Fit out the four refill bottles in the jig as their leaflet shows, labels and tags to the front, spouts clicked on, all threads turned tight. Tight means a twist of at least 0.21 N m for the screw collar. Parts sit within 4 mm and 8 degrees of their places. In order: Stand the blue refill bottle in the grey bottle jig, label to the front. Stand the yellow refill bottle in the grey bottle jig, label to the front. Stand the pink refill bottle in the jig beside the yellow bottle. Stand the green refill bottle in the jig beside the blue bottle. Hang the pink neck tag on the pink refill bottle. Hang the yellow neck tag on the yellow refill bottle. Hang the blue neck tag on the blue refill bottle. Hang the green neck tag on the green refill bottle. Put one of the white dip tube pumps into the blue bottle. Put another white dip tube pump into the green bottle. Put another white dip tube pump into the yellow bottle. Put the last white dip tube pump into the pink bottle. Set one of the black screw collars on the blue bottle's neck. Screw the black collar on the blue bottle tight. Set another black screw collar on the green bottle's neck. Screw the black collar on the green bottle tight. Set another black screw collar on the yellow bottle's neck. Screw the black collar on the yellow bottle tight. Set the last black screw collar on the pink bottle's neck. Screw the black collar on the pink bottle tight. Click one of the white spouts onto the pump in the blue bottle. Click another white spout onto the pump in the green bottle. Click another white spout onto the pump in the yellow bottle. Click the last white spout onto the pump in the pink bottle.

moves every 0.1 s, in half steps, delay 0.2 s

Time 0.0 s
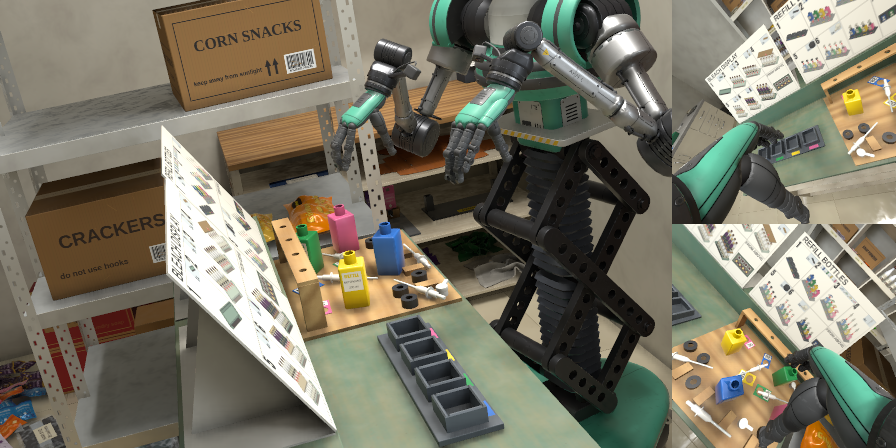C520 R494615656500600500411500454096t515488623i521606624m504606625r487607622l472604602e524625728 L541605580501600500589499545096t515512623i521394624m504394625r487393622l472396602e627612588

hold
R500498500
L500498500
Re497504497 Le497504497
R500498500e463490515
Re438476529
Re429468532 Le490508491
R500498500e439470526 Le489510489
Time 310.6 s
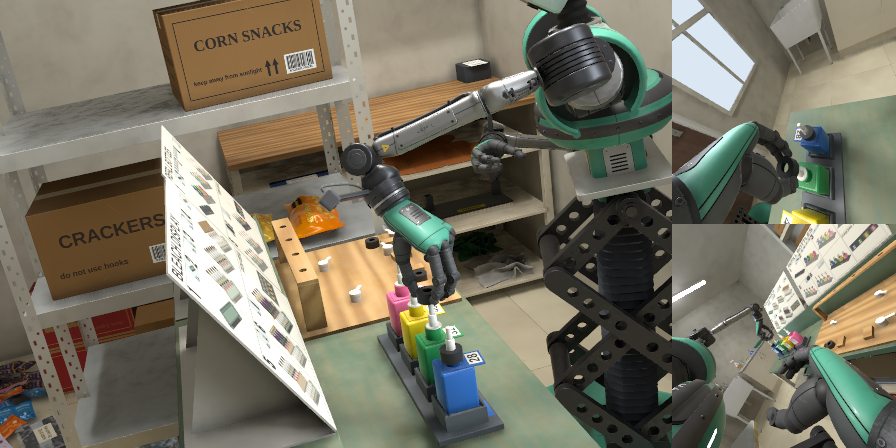C520 R568631666546501411411500454051t515514624i524580626m506580625r490540566l479539560e651647722 L509631521500600501426499568026t515476625i524435625m506435625r490457556l478458551e571560540

L500534500504500494500
L500540500i499507498
L500538500
L498526501
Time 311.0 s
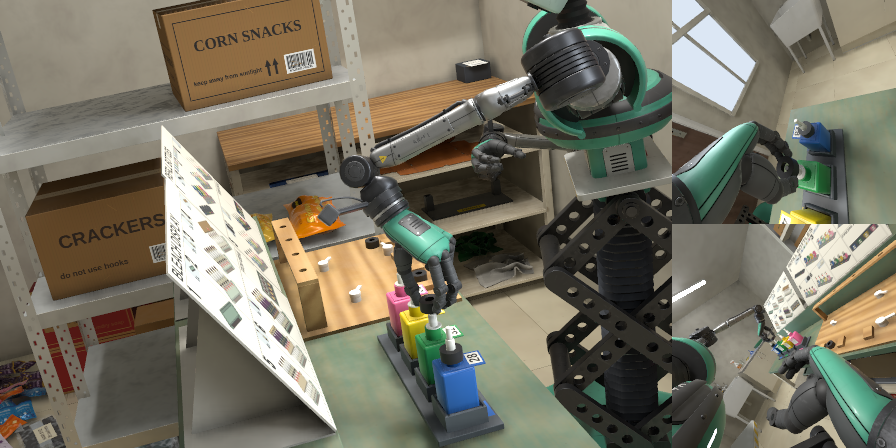C520 R568631666546501411411500454051t515514624i524580626m506580625r490540566l479539560e651647722 L509636521504600504426501568025t516476625i523436625m507435625r490457556l478458551e569562540

L499516503
hold
L498502501
hold
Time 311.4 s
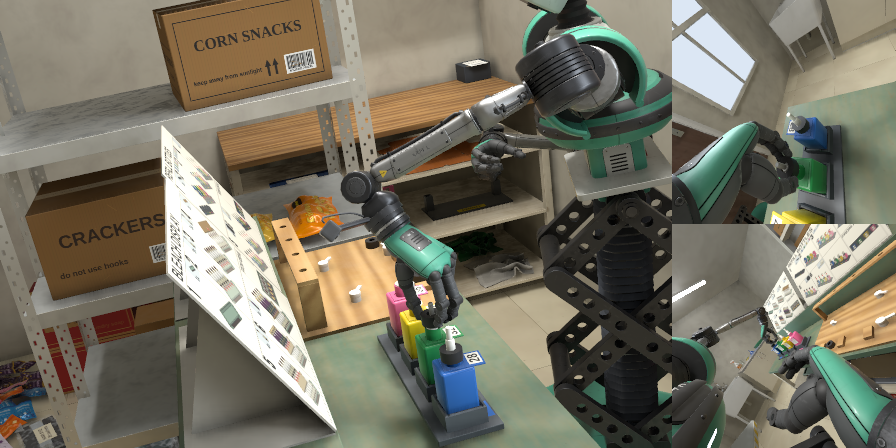C520 R568631666546501411411500454051t515514624i524580626m506580625r490540566l479539560e651647722 L509641522504600503426501568025t515476625i523436625m507435625r490457556l478458551e567564540

hold
hold
L501502502499500503500
L501504502
L503508501499500503500
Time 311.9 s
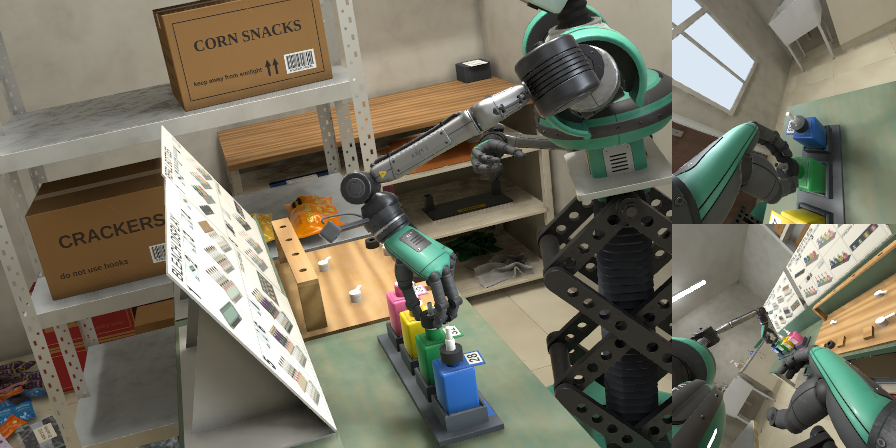C520 R568631666546501411411500454051t515514624i524580626m506580625r490540566l479539560e651647722 L508641522503600503426500568025t515476625i523436625m507435625r490457556l478458551e567564540

L502508499
L500510500
L500510500
hold
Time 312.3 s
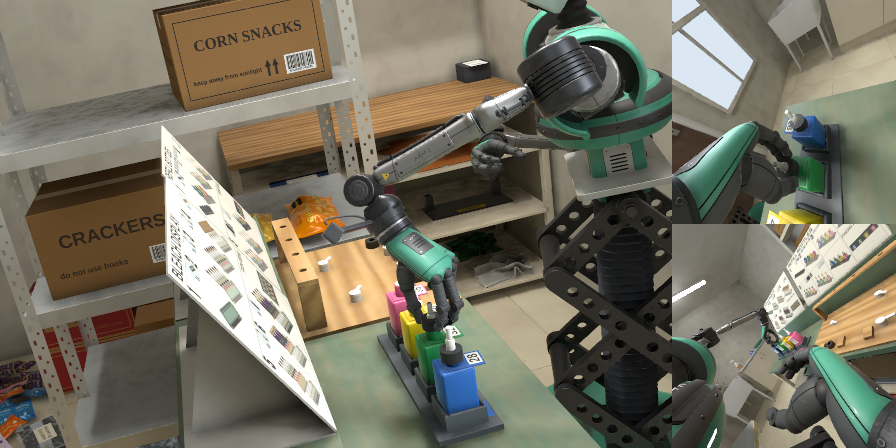C520 R568631666546501411411500454051t515514624i524580626m506580625r490540566l479539560e651647722 L509643522502600503426500568025t515476625i523436625m507435625r490457556l478458551e567564540

hold
hold
L501502502500524500500t502478494i499507498m499512495
L503504503500550500500i499508498m499513495e532496487
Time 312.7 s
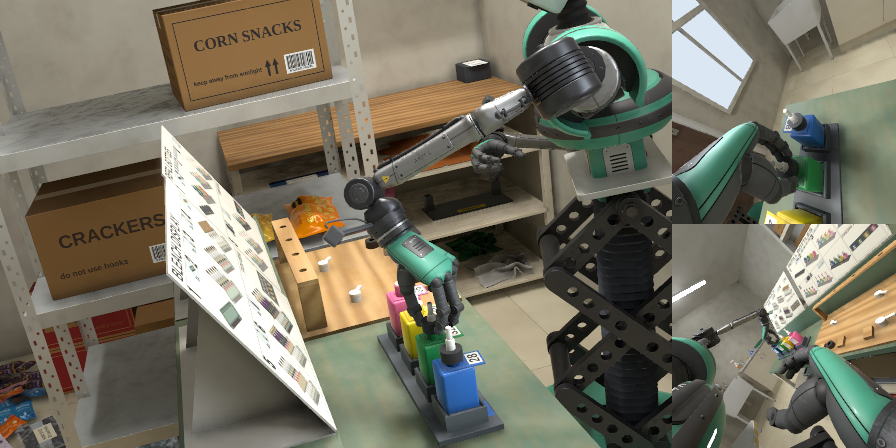C520 R568631666546501411411500454051t515514624i524580626m506580625r490540566l479539560e651647722 L509644522502600503426500568025t515476625i523436625m507435625r490457556l478458551e567565540

L503502503500580500500t502476492i499509497m499513494e547478488
L502502499500600500500t501471490i498511496m499515493
L500502500499614498500t501469489i498513496m499516493e559428509
L502502499499618498500
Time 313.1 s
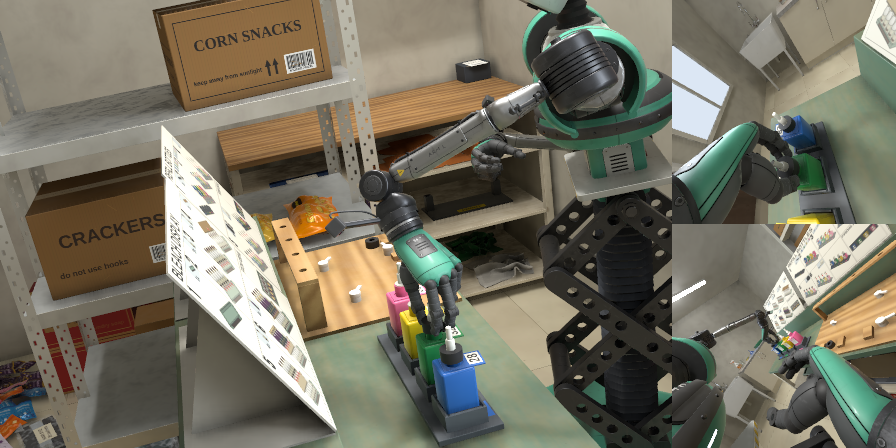C520 R568631666546501411411500454051t515514624i524580626m506580625r490540566l479539560e651648722 L509644522503600501458500591024t518475625i524436625m507436625r490457556l478458551e573563538

L502502499499620498500t500470489
L501502497500620500500e560440521
L501504497500620500500
L504504499502616499500
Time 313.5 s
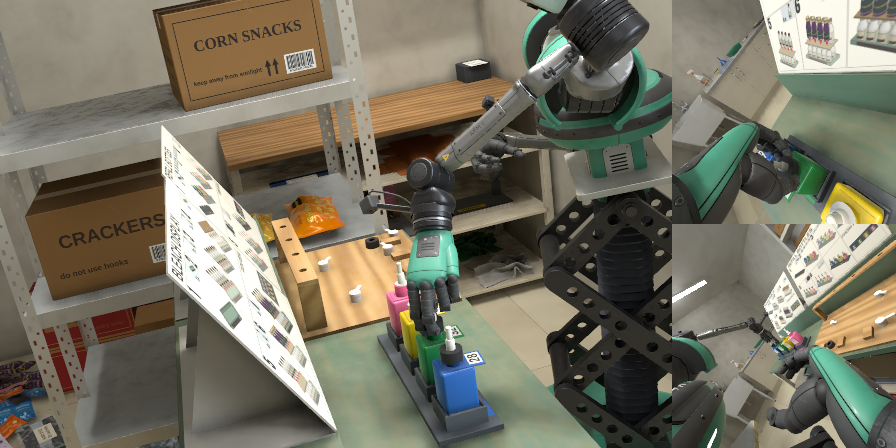C520 R568631666546500411411500454051t515514624i524580626m506580625r490540566l479539560e651647722 L508644521504600498537500593024t518475624i524436625m506436625r490457556l478458551e584549541

L504504499502590499500
L503504497500558500500
L502504499500538500500t498470490e461468533
L502502495500530500500
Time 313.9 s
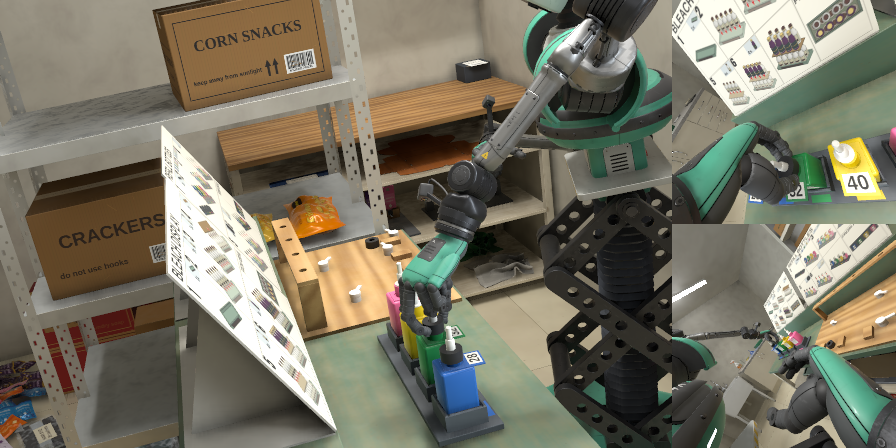C520 R568631666546501411411500454051t515514624i524580626m506580625r490540566l479539560e651647722 L508644521503600496588499548024t518475624i524436625m506436625r490457556l478458551e591541545

L501504497500530500500e401456571
L500504500502532499500
L503506503504534499500e459498521
L503506501502546499500
